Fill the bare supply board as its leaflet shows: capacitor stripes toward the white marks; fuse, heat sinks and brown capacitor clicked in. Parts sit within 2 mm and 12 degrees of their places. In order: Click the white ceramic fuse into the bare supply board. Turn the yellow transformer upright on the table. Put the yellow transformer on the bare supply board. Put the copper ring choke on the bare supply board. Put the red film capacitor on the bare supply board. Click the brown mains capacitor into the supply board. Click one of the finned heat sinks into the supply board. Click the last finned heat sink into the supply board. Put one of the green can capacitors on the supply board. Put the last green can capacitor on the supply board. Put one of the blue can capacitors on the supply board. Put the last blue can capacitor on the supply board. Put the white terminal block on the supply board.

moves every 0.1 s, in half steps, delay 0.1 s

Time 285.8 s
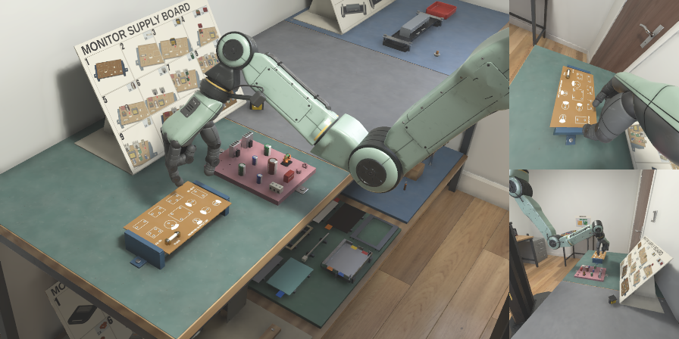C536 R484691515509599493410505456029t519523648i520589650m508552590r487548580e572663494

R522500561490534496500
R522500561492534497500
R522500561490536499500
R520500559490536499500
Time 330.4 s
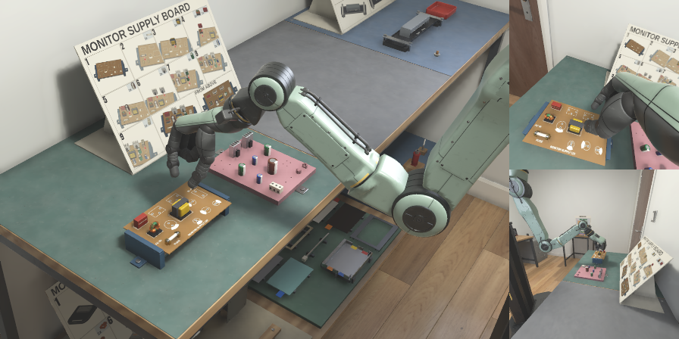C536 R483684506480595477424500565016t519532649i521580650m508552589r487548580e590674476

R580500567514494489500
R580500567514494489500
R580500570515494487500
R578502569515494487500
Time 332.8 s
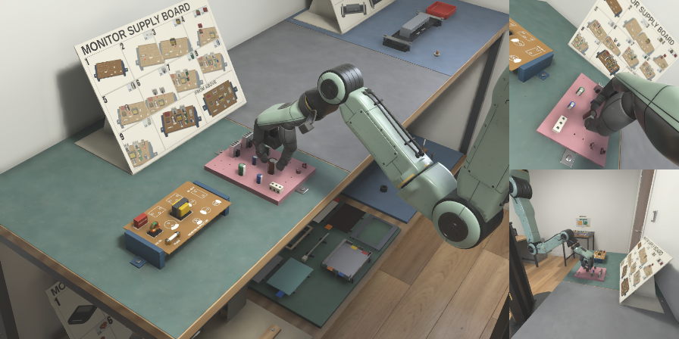C536 R524701542499600501418499558009t520537649i521577650m508552589r487548580e609677472

Rt500500499i500495500
Rt500504499i500496499
Rt501511497i502490497m500500497r500501497
Rt502519494i503485494m500500496r500500496
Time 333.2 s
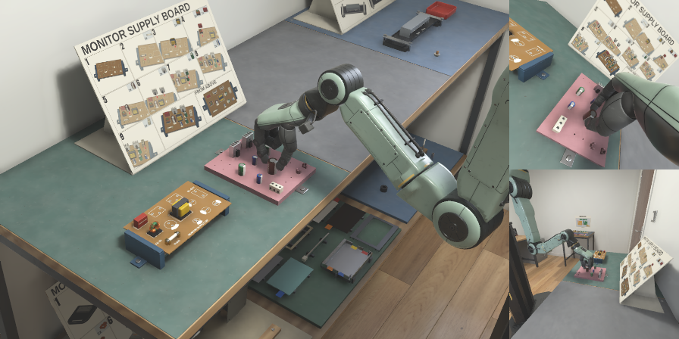C536 R524701542499600501418498558007t520538649i521575650m508553589r487548579e609677472

Rt502519494i503483494
R500492500t502519494i503482494m500500496r500500497
R499482499m500500496r500500497
R497466497m500500496r500500497
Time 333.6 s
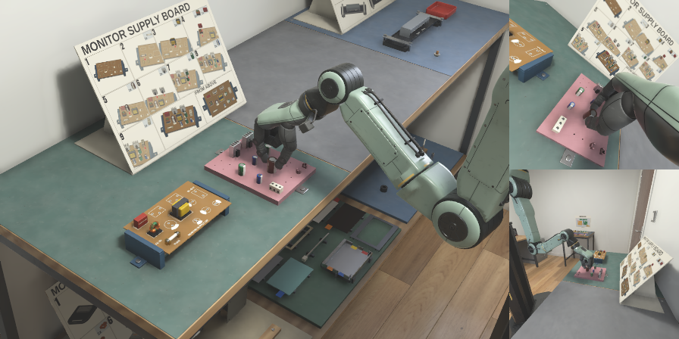C536 R524700542499600501418498558005t520539648i522575650m508553584r487549575e609677472

R494452494i502482494m500500496r500500497
R483440480m500500496r500501497
R469436466
R452440447m500501497r500501497
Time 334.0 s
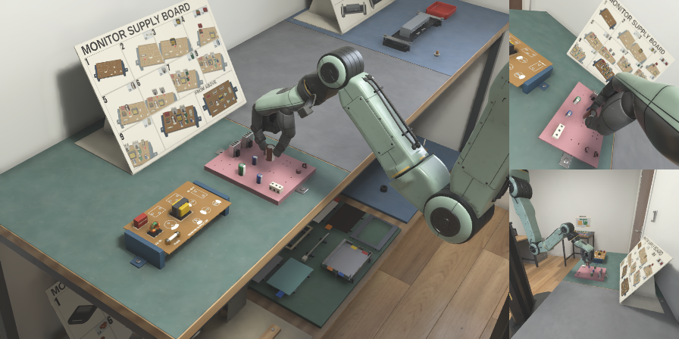C536 R521687538499600501418498558005t520539648i521574650m508553578r487549571e603676476

R437450432
R432466424
R429482421m500501499r500502498
R427492420
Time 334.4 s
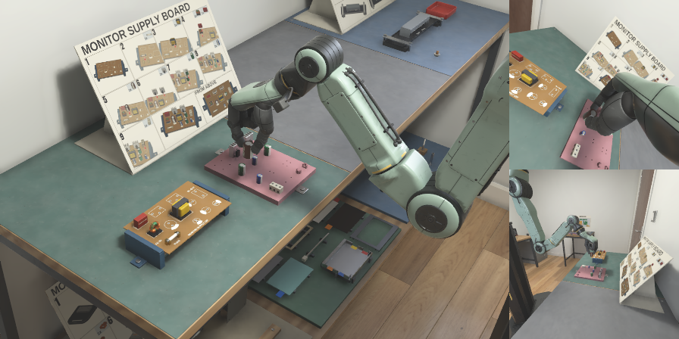C536 R506679522499600502418498558006t520539648i521574650m508554576r487550568e595675476

R427498420
R429500421
R429500421
R429500421
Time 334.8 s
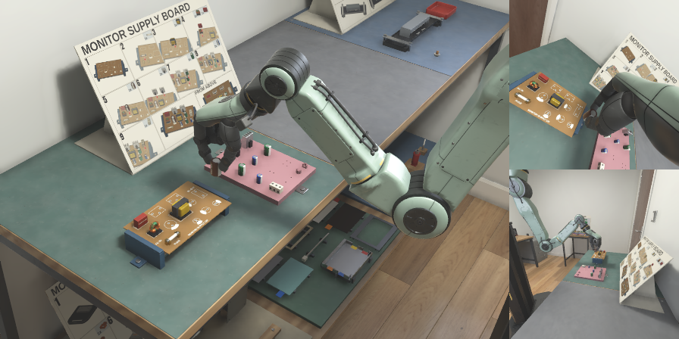C536 R492679506499600502419499558006t520539648i521574650m508555576r487552567e588673474

R429500421
R437500430
R449504441
R464518459
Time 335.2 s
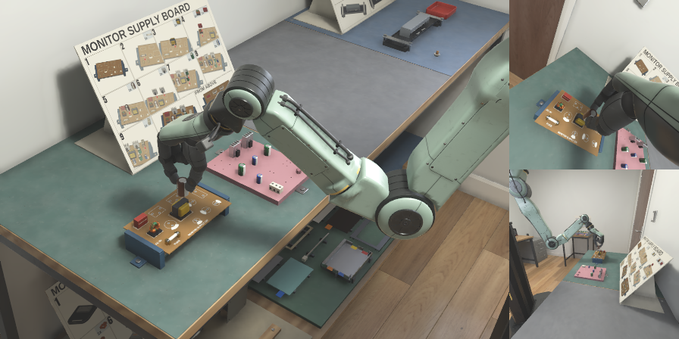C536 R477680489500600501418499558006t520539648i521574650m508555576r487552567e576670468

R479530476
R491542492
R499546499
R501536501
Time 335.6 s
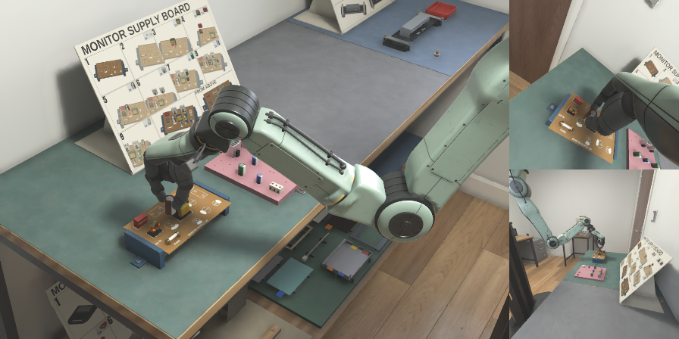C536 R474688485499600501418499558006t520539648i521574650m508555576r487552567e578670467

R501522501
R500510500
hold
hold
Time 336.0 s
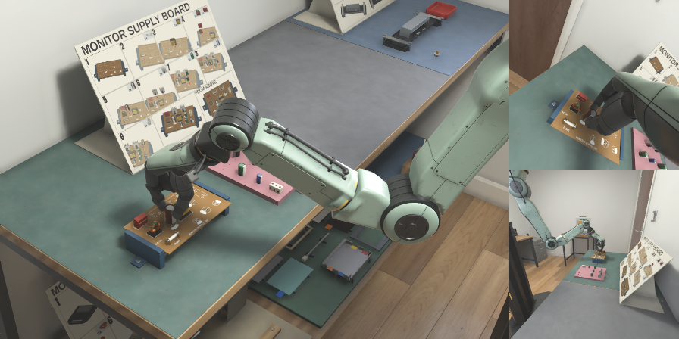C536 R474691485499600501418499558006t520539648i521574650m508555576r487552567e579671467

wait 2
R501500499501498501500
R503502497504496501500
R501504499504496501500
R501504501
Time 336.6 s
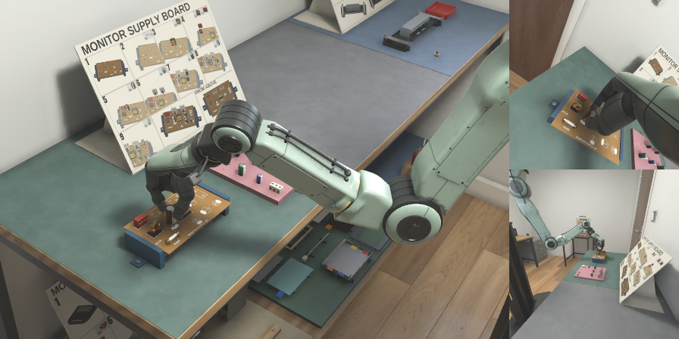C536 R474691485498600503417497556006t520539648i521574650m508555576r487552567e580671467

R500506503
R499506504
R499508501
R500510500
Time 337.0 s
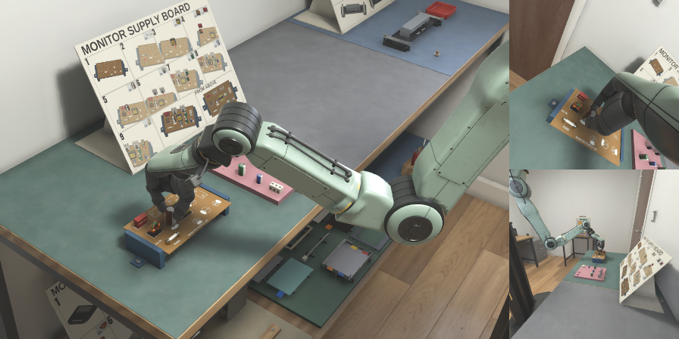C536 R474693486498600503417496556006t520539648i521574650m508555576r487552567e581671467

R501514499
R501518499
R500522500
R501524501
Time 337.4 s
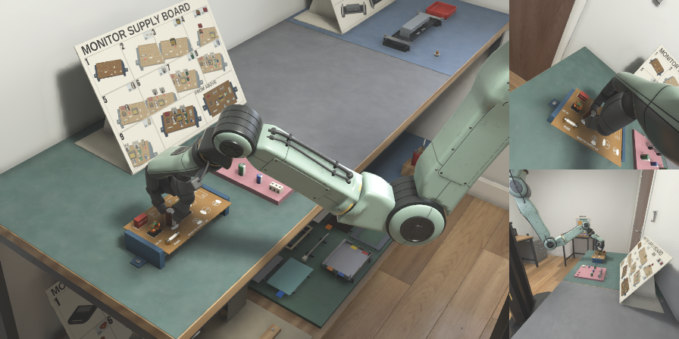C536 R474694486497600503417496556006t520540648i521574650m508555576r487552567e582672467

hold
R500514500
R500510500
R500504500
R500500500
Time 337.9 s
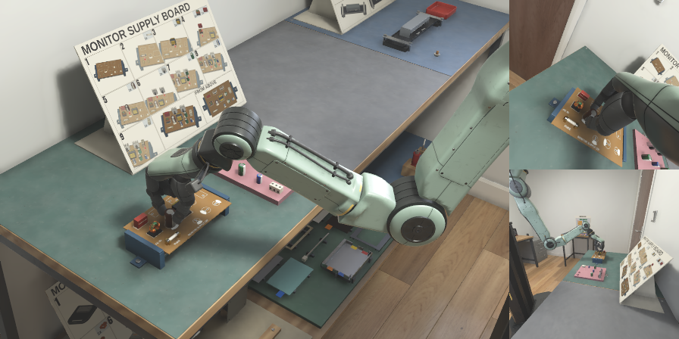C536 R474694486497600503417496556006t520540648i521574650m508555576r487552567e582672467

R500496500
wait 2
R500500500t501514496i502487496
R500502500t501505499i501495499
Rt500499500i500501500
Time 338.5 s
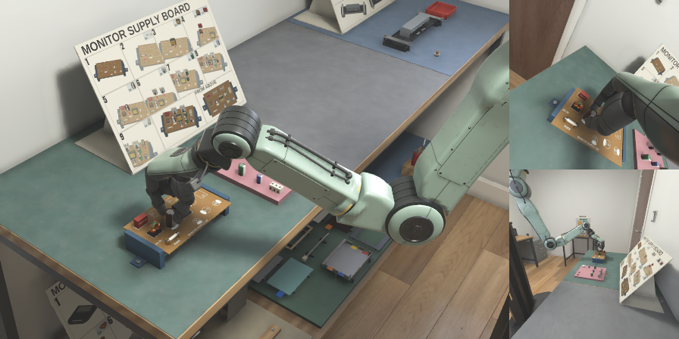C536 R474694486498600503417496556007t520539649i521575650m508555576r487552567e582672467

hold
Rt500499500i500501500
hold
Rt500497500i499503500
Rt500496500i499504500
hold
Rt500497500i500501500m500498504r500498505
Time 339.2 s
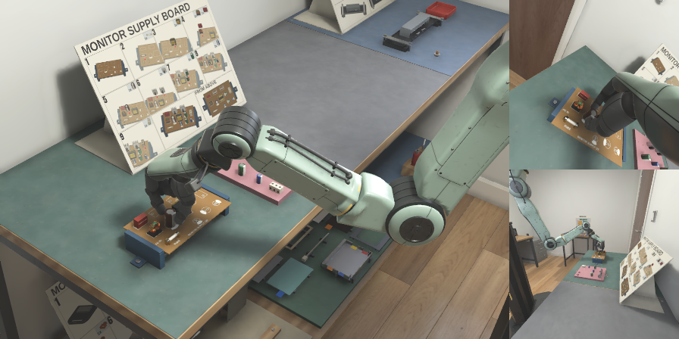C536 R474694486498600503417496556014t519534649i520580650m508555576r487552567e582672467

R500494500m500499507r500498506
R500486500t500501500m499498513r500497512
R500474500t500503500i500496500
R500462500t500505499i500496499m500500506r500499505
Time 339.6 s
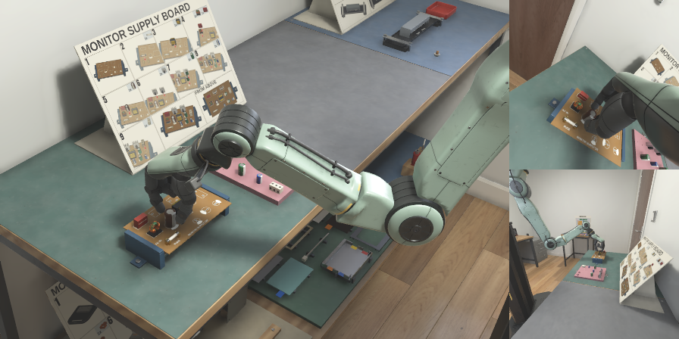C536 R474692486498600503417497556014t519533649i520580650m508552586r487548577e581671467

R504462507t500500501i500499500r500500501
R509472520t500499500i500500501
R517484540500502500500t501505499i501494499m500500499r500500499
R523494559500504500500t500501500i500499500m499500500r500500501
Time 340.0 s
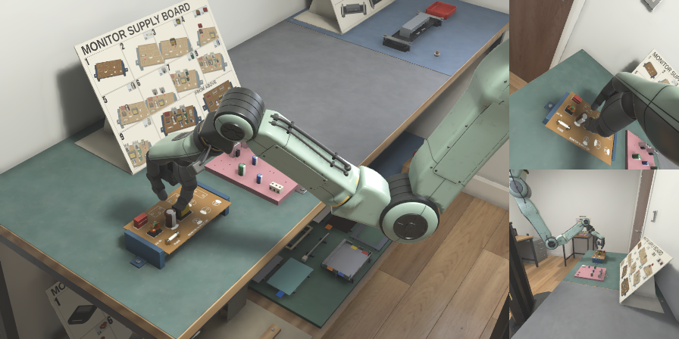C536 R475685489498600503417496556012t519535649i521578651m508552589r487548579e579671468

R532500576r500500501
R537500587500504500500i499503501m500500501
R539500595500506500500
R540500596500506500500
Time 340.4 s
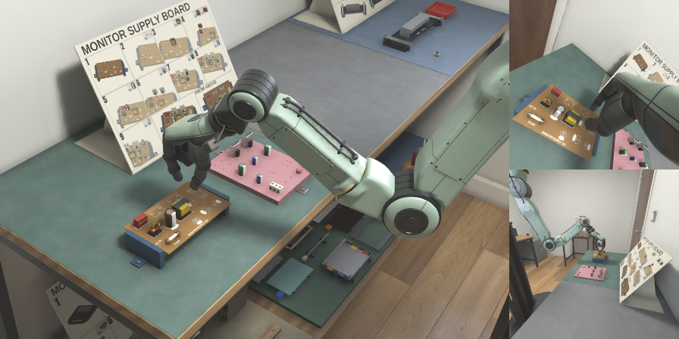C536 R482685506498600503419496558010t519536649i521577650m508552589r487548580e583672474

R539500595500504500500
R540500593500504500500
R540500593500506500500
R539500595
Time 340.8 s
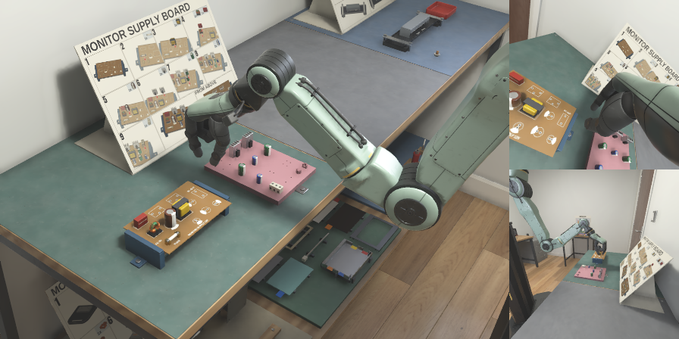C536 R490685525498600502421497561010t519536649i520577651m508552590r487548580e586672478

R539506595500504500500
R540514593500506500500
R536526583
R530534572501504499500
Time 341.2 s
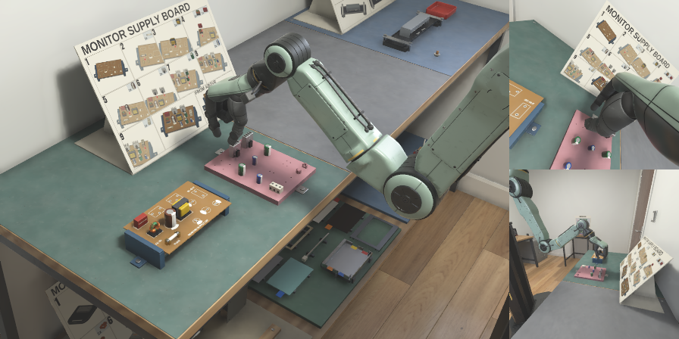C536 R499687548498600501423497564010t519536649i520577651m508552590r487548580e588671487

R521532552
R514522531
R507512516501502501500
hold
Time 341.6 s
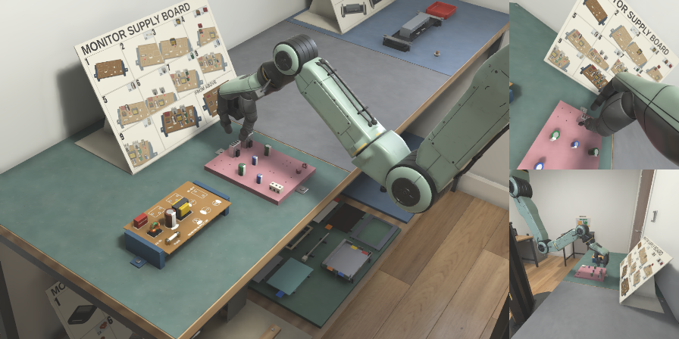C536 R504693558498600501424498565010t519536649i520577651m508552590r487548580e589671489

hold
hold
hold
R500502500
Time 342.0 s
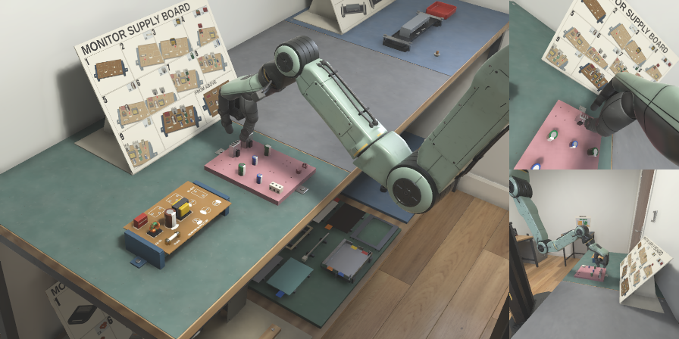C536 R504693558498600502425497566010t519536649i520577651m508552590r487548580e590671489

R500506500
R500516500
R500524500
R500528500
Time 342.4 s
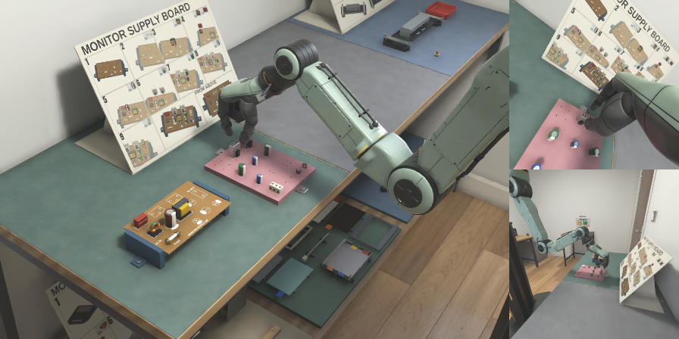C536 R504696558498600502425497566010t519536649i520577651m508552590r487548580e590672488

R500526500
R500520500
R500512500
hold
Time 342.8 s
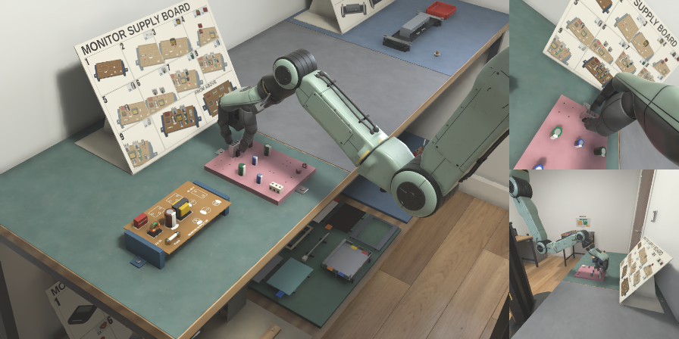C536 R503701558498600502425497566010t519536649i520577651m508552590r487548580e591672487

hold
Rt500503500i500497500
Rt500506500i501493500
Rt500506500
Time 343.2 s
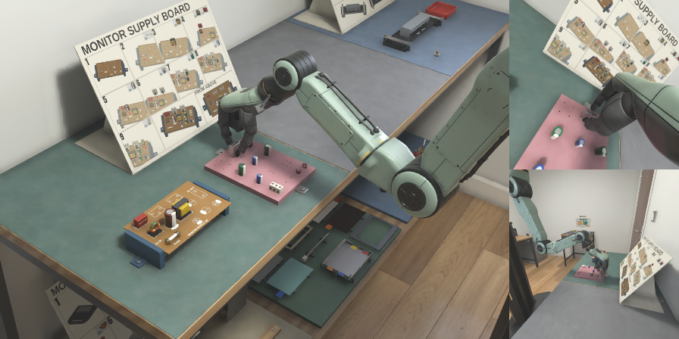C536 R504701558498600502425497566008t519537649i521576651m508552590r487548580e592672487

Rt500506500i501493500
Rt500505500i501493500
Rt500503499i500496499
Rt500507497i501492497m500500498r500501498
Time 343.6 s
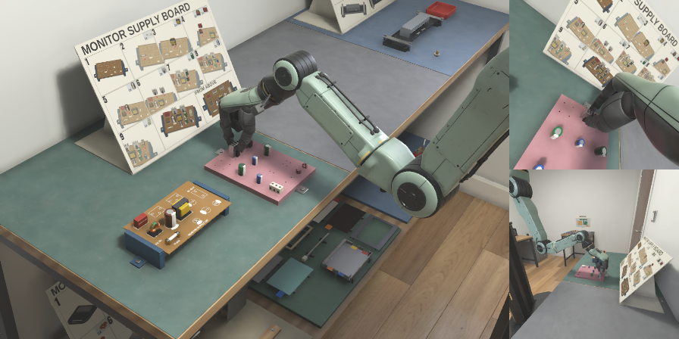C536 R504701558497600502425497566000t519541650i521569651m508552590r487548580e592672487

Rt501512495i502488495m500499496r500500496
Rt501514495i502487495
Rm500500496r500500496
Rm500500496r500500497
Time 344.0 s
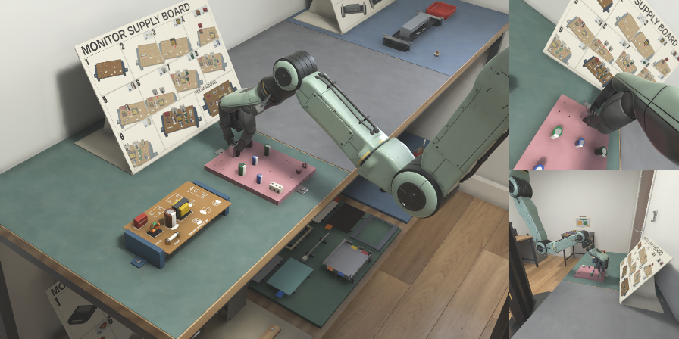C536 R504701558498600502425497566000t519543648i522569650m508552585r487548576e592672487

Rt502513496m500500496r500500497
Rm500500496r500500497
hold
R500492500m500500496r500501497
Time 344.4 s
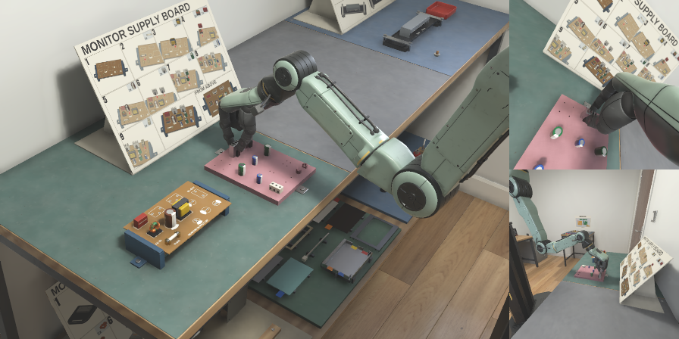C536 R504701558498600502425497566000t519542648i522569650m508552581r487549572e592672487

R499482499
R499464496m500501497r500501497
R494450492
R486438477
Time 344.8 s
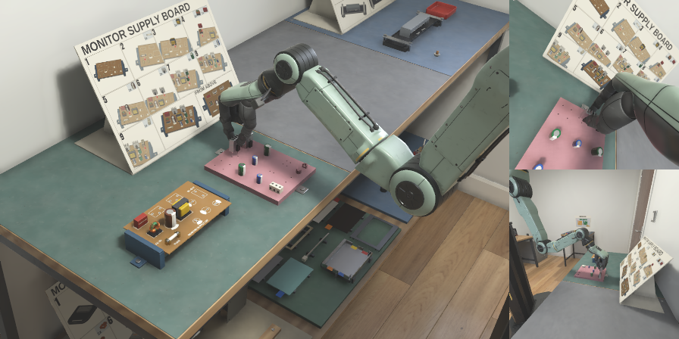C536 R503696558497600502425497566000t519542648i522569650m508553577r487550569e591672487

R474434458m500501499r500502499
R461442437
R450452420
R444468411
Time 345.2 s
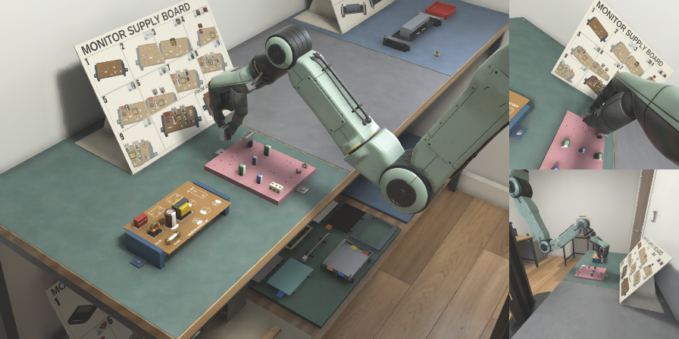C536 R495681544497600502425496566000t519542648i522569650m508554576r487552568e584670486

R444484408
R444492408
R443498407
R443500407
